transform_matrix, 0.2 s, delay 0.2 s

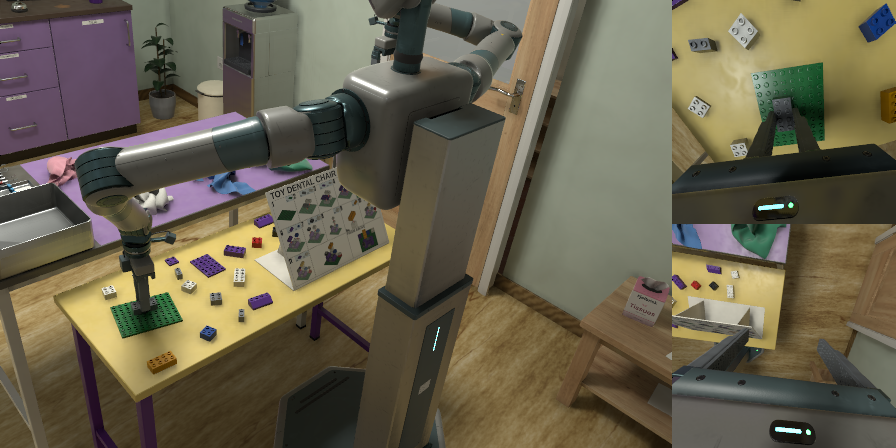R 444 -420 466, 0 0 -100, 0 -100 0, 128. L 432 490 35, 0 0 -100, -97 23 0, 30. Base. Camera -763 1055 1134, 57 -62 -54, -69 -72 9
right matrix: 1.000 0.000 -0.002 0.444 0.000 -1.000 -0.001 -0.420 -0.002 0.001 -1.000 0.466; gripper: 0.128
left matrix: -0.226 -0.974 -0.004 0.432 -0.974 0.226 -0.001 0.490 0.002 0.004 -1.000 0.035; gripper: 0.030
base: 0.000 0.000 0.000

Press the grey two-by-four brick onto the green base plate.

right matrix: 1.000 0.000 -0.001 0.444 0.000 -1.000 -0.001 -0.420 -0.001 0.001 -1.000 0.466
left matrix: -0.226 -0.974 -0.003 0.433 -0.974 0.226 -0.001 0.493 0.002 0.003 -1.000 0.035; gripper: 0.000
